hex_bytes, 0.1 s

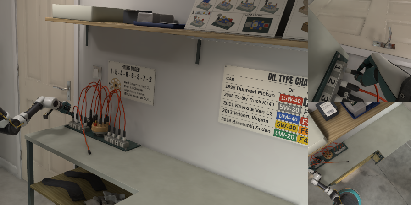R -523 697 2256, 75 55 37, -43 -2 90, 1, tips 16 35 124, 16 58 126, 7 45 63, -10 43 56, -22 42 51. Base. Camera 1595, 2 25 97, 100 -6 0

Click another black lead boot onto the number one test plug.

800800800800800800FFF7D772E86E7D28E287E800800800800800800800800800800800800
